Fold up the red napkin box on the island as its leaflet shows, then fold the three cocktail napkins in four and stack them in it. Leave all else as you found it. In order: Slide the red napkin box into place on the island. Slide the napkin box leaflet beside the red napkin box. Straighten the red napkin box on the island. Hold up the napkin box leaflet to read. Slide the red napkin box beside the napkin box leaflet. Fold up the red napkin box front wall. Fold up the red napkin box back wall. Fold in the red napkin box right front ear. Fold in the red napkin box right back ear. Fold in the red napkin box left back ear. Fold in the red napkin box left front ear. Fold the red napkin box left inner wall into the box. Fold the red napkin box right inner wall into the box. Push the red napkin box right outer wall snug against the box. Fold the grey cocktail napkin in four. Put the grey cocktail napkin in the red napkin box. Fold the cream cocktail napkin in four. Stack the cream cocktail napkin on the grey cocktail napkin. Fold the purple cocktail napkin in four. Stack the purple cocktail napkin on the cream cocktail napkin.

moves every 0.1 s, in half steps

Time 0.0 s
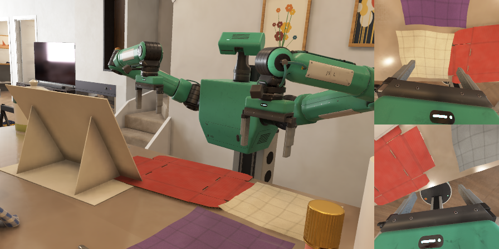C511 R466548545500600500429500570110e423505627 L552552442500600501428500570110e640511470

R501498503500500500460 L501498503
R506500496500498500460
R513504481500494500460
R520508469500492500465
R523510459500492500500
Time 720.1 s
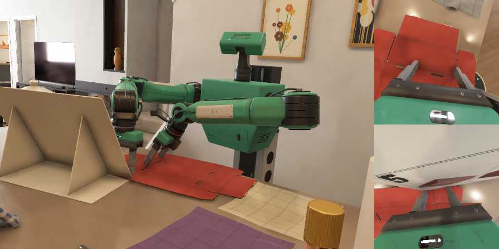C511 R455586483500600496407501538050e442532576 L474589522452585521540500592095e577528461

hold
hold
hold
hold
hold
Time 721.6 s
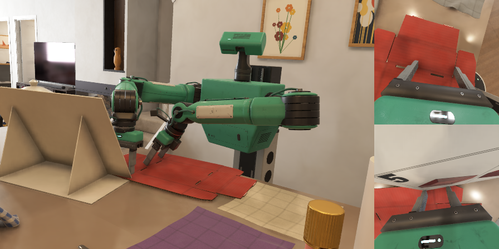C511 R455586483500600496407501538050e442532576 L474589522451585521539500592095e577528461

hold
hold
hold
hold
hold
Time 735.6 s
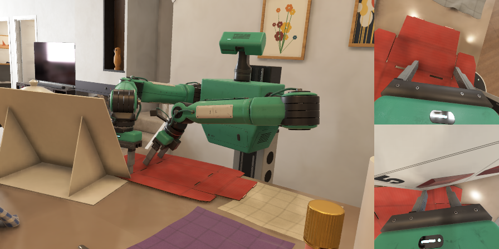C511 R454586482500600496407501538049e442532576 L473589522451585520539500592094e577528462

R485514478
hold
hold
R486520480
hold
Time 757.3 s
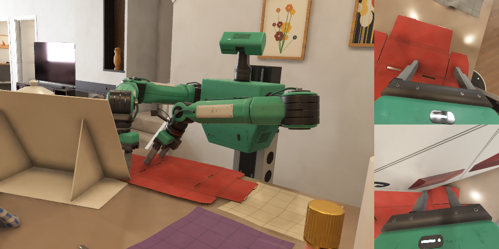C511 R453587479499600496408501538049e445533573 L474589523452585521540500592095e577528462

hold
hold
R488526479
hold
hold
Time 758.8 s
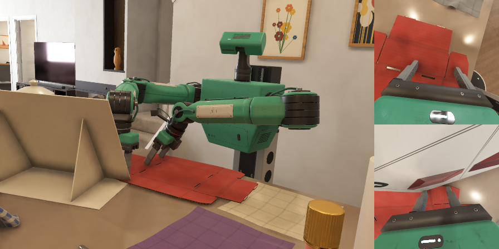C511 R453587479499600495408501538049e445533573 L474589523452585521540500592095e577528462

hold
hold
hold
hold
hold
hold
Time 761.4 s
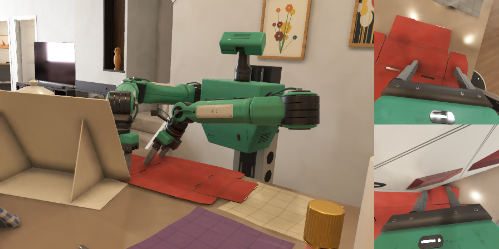C511 R452587478499600495408501538049e445533573 L474589522452585521540500592095e577528462

hold
hold
hold
hold
hold
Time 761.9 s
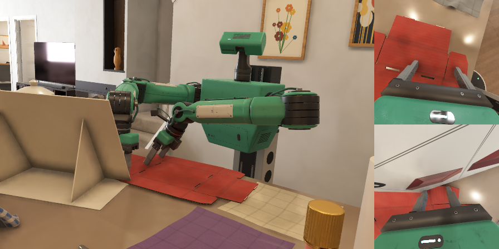C511 R452587478499600495408501539049e445533573 L474589522452585521540500592095e577528462

hold
hold
hold
hold
hold
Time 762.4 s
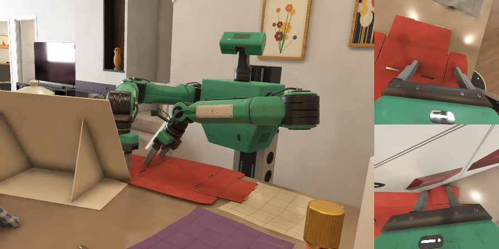C511 R452587478499600495408501539049e445533573 L474589522452585521540500592096e577528462

hold
hold
hold
hold
hold
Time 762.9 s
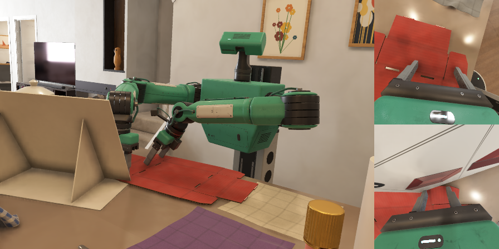C511 R452587478499600495408501539049e445533573 L474589522452585521540500592096e577528462

hold
hold
hold
hold
hold
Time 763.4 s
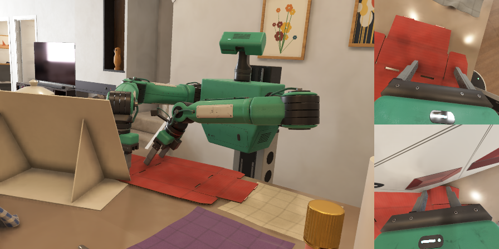C511 R452587478499600495408501539049e445533573 L474589522452585521540500592096e577528462

hold
hold
hold
hold
hold
hold
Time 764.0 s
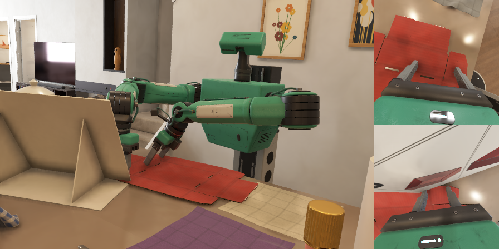C511 R452587478499600495408501539049e445533573 L474589522452585521540500592096e577528462

hold
hold
hold
hold
hold
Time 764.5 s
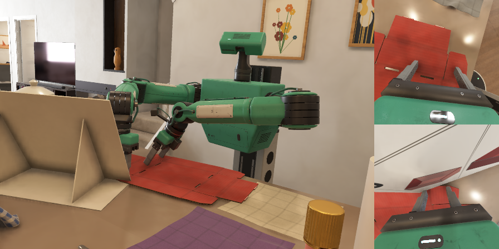C511 R452587478499600495408501539049e445533572 L474589522452585521540500592096e577528462

R493516491497506503500 L497544508498504493500
R494512498497504501500 L496534505500504494500
R496508505 L496526501500504494500
R500504511499502502500 L494516498502504494500
R503498516502500501500 L493506495
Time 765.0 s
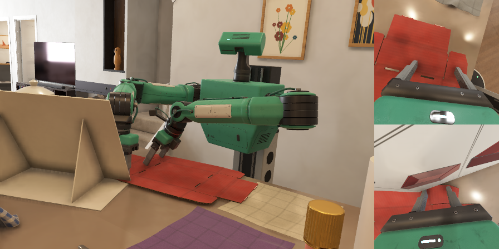C511 R452588480499600495408501539050e443533574 L474589522454586522541499591098e576527462

R505492517 L494498494504502495497
R507490517 L498494495
R507490517500502500500 L499490497503504499496
R508490520498504499500 L500486494
R507490522497504501500 L498488487500502500495
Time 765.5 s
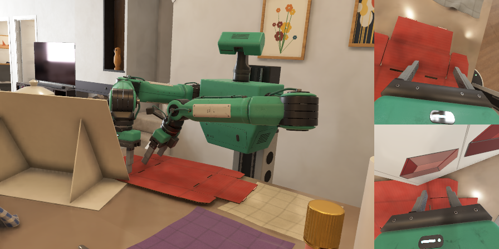C511 R454586484499600495409501541050e440531578 L473586519456587524543497590087e577527462

R506492524499504502500 L498492482500504500500
R505492523 L499498480500504500496
R506492525500502500500 L498500476
R505490527498504499500 L498500476500502500500e507502498
R503488527498504499500 L498500476500504500500
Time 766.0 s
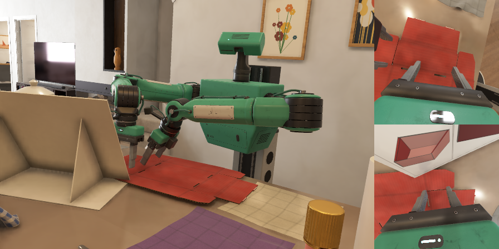C511 R455583490498600494410501543050e436529584 L472586513457587526546496589083e579528461

R503488527499504502500 L497502478500504500500
R502490524 L499506480
R503492522500502500500 L500510483500502500497
R501494520 L500512489500502500497
R501494515 L499512496
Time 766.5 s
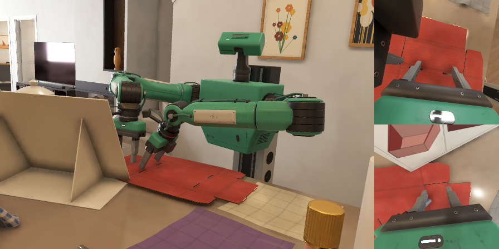C511 R455581495497600494411501545050e432527588 L472588508458587527548496588080e581530460

R501496509
L500502500
hold
hold
hold
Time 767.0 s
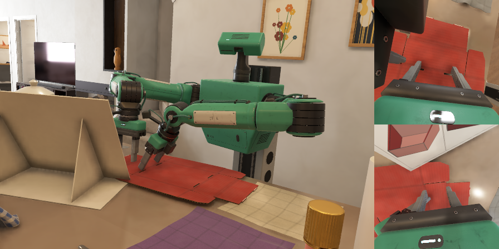C511 R455580496498600494411501545050e432527589 L472588508458587527548496588080e581531460

hold
hold
R501500504 L501500503
R502500505
hold
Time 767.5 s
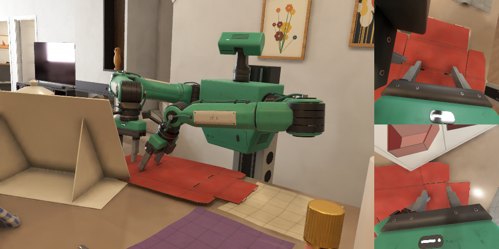C511 R455581496498600494411501545050e432527589 L472588508458587527548496588080e581531460

R501498503
hold
hold
hold
hold
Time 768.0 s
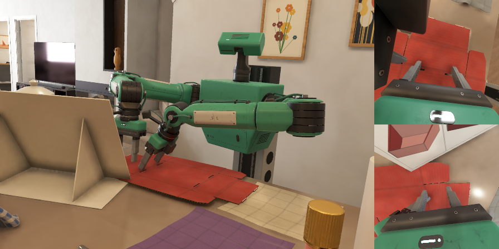C511 R455580496498600494411501545050e432527589 L472588508458587527548496588080e581531460

hold
hold
hold
hold
hold
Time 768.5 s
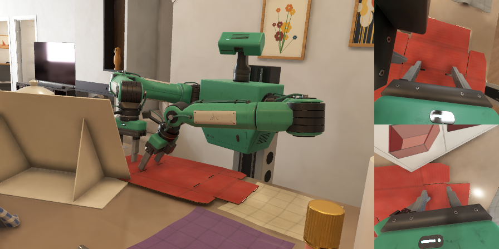C511 R455580496498600494411501545050e432527589 L472588508458587527548496588080e581531460

hold
hold
hold
hold
hold
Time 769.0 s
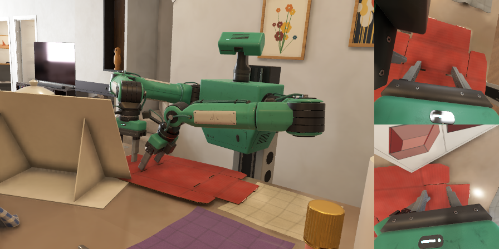C511 R455580496498600494411501545050e432527589 L472588507458587526548496588080e581531460

hold
hold
hold
hold
hold
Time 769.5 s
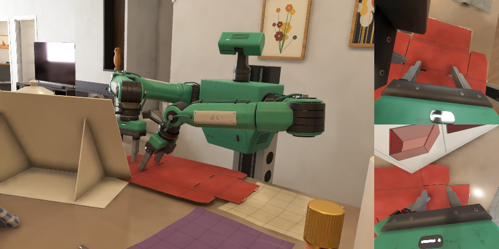C511 R455580496498600494411501545050e432527589 L472588508458587526548496588080e581531460

hold
hold
hold
hold
hold
